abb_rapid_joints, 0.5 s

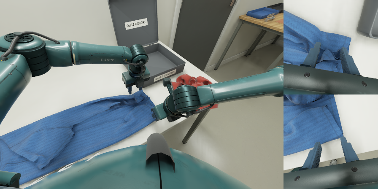R joints 91 30 -113 122 -127 60 -108, 401 -38 874, 36 24 -90, 54 -84 0, 44. L joints 88 19 -104 82 -101 77 -81, 528 84 872, 15 11 -98, 54 -84 -1, 44. Torso joints 394. Base. Head 6 49. Camera 107 8 1319, 66 7 -75, 10 -99 0
T_ROB_R: MoveAbsJ [91.1,30.1,-113.2,122.5,-127.3,60.1,-107.7], vmax, fine, tool0;
T_ROB_R: g_MoveTo 43.7;
T_ROB_L: MoveAbsJ [87.8,19.0,-103.9,82.2,-100.9,77.4,-81.1], vmax, fine, tool0;
T_ROB_L: g_MoveTo 44.5;
Set_torso [393.6];
Set_base [0.0,0.0,0.0];
Set_head [5.8,48.7];

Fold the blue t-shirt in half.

T_ROB_R: MoveAbsJ [89.0,29.1,-113.8,121.0,-131.9,57.5,-108.0], vmax, fine, tool0;
T_ROB_L: MoveAbsJ [86.6,15.7,-104.3,77.0,-102.2,76.5,-80.0], vmax, fine, tool0;
Set_base [0.1,0.1,0.0];
